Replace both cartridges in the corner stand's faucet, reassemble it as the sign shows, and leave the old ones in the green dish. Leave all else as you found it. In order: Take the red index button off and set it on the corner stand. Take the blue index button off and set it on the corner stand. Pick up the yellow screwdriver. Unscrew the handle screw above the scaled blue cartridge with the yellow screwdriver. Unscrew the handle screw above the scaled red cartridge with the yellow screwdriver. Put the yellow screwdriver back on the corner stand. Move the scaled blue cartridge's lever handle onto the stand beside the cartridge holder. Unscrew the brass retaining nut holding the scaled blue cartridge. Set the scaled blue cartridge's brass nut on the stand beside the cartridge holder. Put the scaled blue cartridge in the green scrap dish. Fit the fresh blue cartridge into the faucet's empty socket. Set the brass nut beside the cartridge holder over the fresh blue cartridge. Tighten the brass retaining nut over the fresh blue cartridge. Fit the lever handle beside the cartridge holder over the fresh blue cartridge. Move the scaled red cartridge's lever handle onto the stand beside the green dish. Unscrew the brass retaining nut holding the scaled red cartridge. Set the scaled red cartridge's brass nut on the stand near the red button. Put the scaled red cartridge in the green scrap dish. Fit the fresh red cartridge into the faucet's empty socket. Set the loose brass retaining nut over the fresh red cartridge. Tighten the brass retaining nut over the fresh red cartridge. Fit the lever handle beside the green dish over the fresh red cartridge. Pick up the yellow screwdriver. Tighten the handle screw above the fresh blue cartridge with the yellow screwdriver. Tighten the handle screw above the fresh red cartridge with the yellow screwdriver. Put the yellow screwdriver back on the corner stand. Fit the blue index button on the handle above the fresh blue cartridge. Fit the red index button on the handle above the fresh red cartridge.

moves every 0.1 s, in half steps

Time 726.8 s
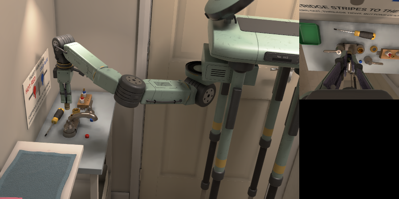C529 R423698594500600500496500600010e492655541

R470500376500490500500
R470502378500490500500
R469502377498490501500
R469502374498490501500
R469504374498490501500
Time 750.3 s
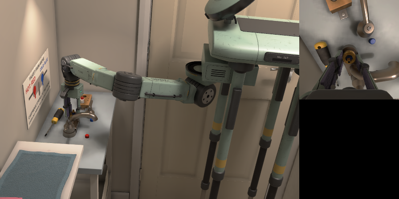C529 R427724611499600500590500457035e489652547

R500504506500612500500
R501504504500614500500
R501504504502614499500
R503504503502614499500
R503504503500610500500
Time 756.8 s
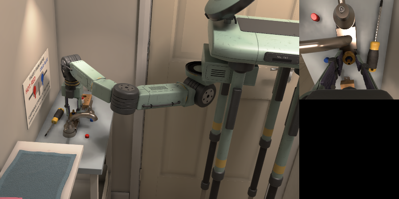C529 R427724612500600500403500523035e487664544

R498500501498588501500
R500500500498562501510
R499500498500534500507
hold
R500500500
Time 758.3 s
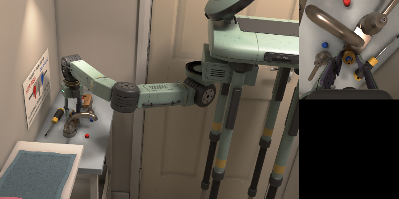C529 R427725612499600500420500439042e487663545

R499500498500388500500
R500500500500390500500
R501500502500392500500
R500500500500390500500
R500498500500392500500
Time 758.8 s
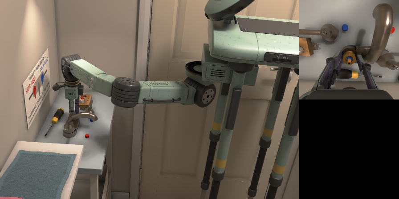C529 R427725612500600500513500401042e488658546

R500500500501390502500
R500500500501390502500e503490500
R500500500502390499500
R500500500502390499500
R500500500500390500500
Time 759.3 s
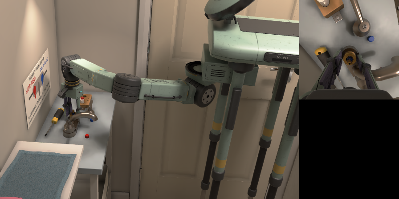C529 R427725612500600500592500461042e489654546

R500500500500394500500
R500500500500414500500
R500498500500440500489
R500498500500466500500
R500500500
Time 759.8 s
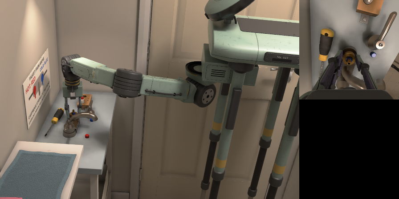C529 R427725612500600500598500520035e489650548

hold
R497500500501500502500
hold
hold
hold
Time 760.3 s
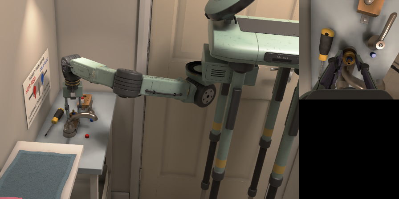C529 R427724612500600500598500520035e489650548

R497500500500548500500
R497500500500594500500
R497502500500608500500
R497502500500612500500
R497500500501614502500
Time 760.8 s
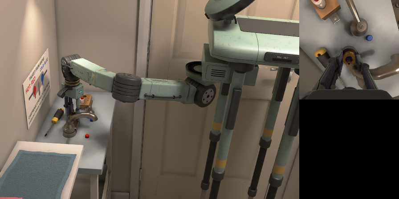C529 R427725612500600500579500439035e489654547

R497500500501612502500
R497500500498612501500
R497500500500614503500
R497500500501612502500
R497500500500614500500
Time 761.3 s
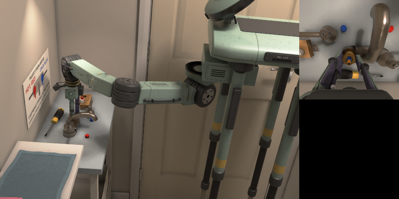C529 R427725612500600500488500401035e488659545

R496500501500614500500
R496500501500614500500
R498502501501612502500
R498502501501612502500
R498500501500614500500
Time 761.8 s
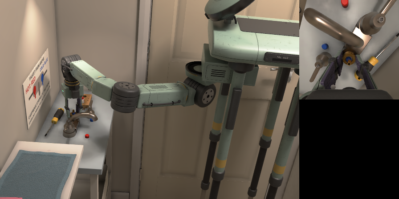C529 R427725612500600500408500461035e488663544

R498500501498612501500
R498500501501614502500
R498500501500610500500
R498500501500588500500
R498500501500562500510
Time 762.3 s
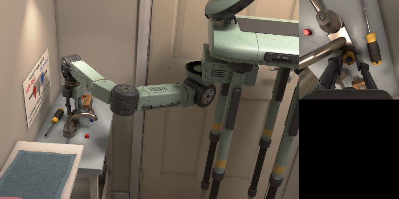C529 R427725612500600500414500550035e487666544

R498500501500534500507
R500500500500512500500
hold
hold
R500502500
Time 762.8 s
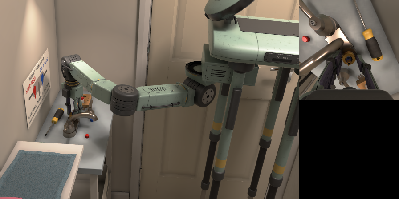C529 R427725612500600500419500559042e487666544

R500502500500492500500
R500500500500454500500
R500500500500412500500e500498500
R500500500501394502500
R500500500501392502500
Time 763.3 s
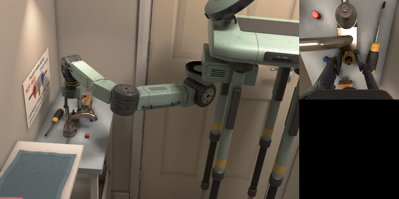C529 R427725612499600500400499497042e487665544

R500500500500392500500
R500500500502390499500
R500500500502388499500
R500500500500390500500
R500498500500390500500
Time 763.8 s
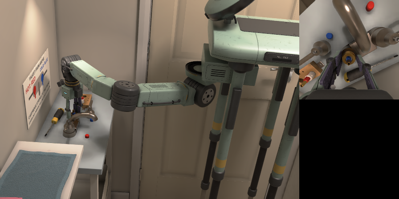C529 R427725612499600500452500412042e488662545

R500498500500390500500
R500500500500390500500
R500500500500390500500
R500500500502392499500
R500500500501390502500
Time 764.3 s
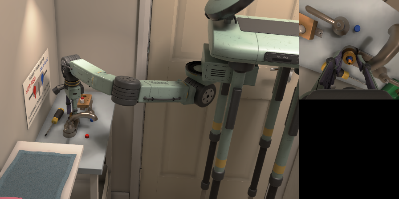C529 R427725612500600500552500414042e488657546

R500500500500390500500e503486503
R500500500500390500500
R500500500500392500500
R500500500502396499500
R500500500503412500500
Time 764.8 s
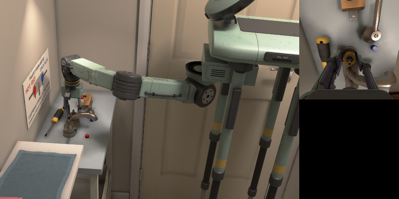C529 R427725612500600500600500498042e489652547

R500500500500436500489
R500500500500466500500
hold
hold
hold
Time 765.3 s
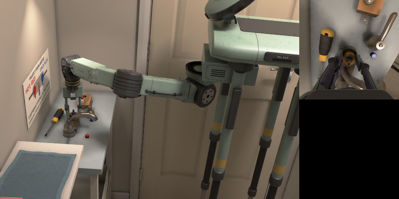C529 R427725612500600500598500520035e489650548

hold
hold
hold
R497500500498546501500
R497500500498594501500
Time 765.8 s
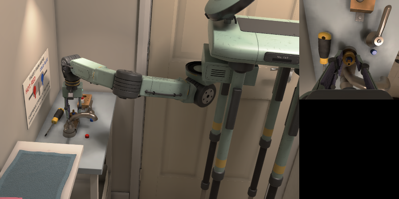C529 R427725612500600500600500497035e489651547

R497500500500610500500
R497500500500612500500
R497500500501612502500e496526493
R497500500501612502500
R497500500501614502500
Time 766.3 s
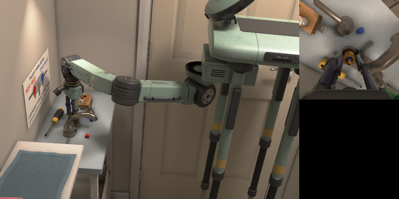C529 R427725612500600500547500412035e488657546

R497500500500612503500
R497500500500612503500
R498500501500614500500
R498500501500612500500
R498500501500614500500
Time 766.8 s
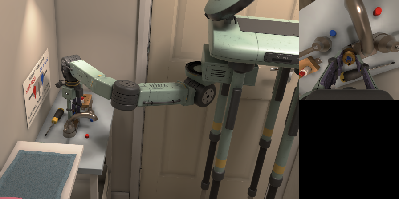C529 R427725612500600500447500415035e488661545

R498500501500612500500
R498500501500610500500
R498500501500610500500
R498500501501610502500
R497500500501610502500
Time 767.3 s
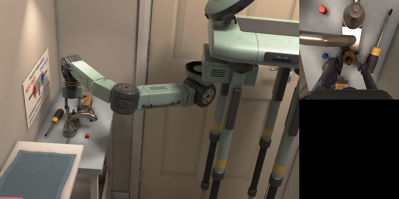C529 R427725612500600500400500503035e487665544

R497500500500608500500
R497500500498584501500
R497500500498564501510
R497500500500534500507
hold
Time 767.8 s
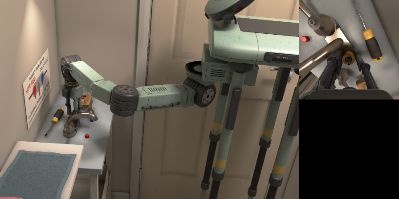C529 R427725612500600500419500559042e487666545

R500500500
hold
hold
R500500500501492502500
R500500500501454502500
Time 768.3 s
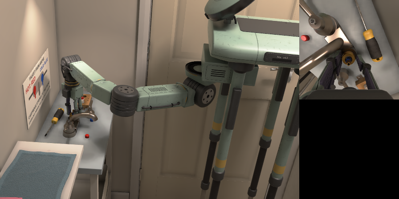C529 R427725612499600501415499553042e487666544

R500500500500412500500e500498500
R500500500500394500500
R500500500500390500500
R502500499500388500500
R500500500502390499500
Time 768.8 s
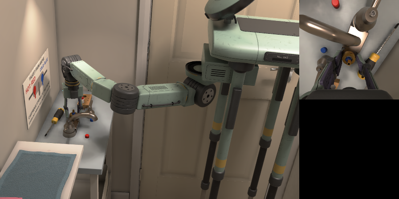C529 R427725612499600500410499456042e487664544

R500500500502392499500
R500500500500392500500
R500500500500390500500
R500500500500390500500
R500500500500390500500
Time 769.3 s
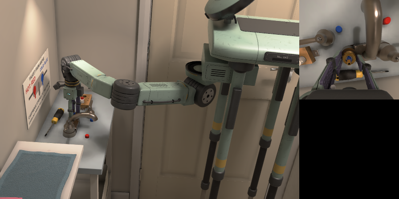C529 R427725612500600500491500400042e488660545

R500500500500390500500
R500498500501388502500
R500500500501390502500
R500500500502390499500
R500500500502390499500e501490504
